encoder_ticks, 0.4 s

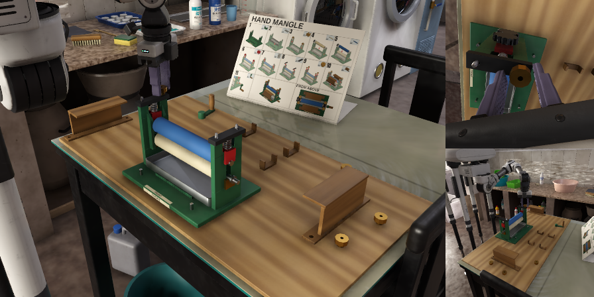R joints -87 111 85 131 71 80 -159, 576 109 218, 0 0 -100, 90 43 0, 35. Torso joints 661. Base. Camera 5 -724 609, 59 64 -49, 73 -68 0
1064,3310,3016,3540,2855,2955,235,35,661,0,0,2048

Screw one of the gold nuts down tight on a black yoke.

1063,3310,3016,3540,2855,2955,226,2,661,0,0,2048
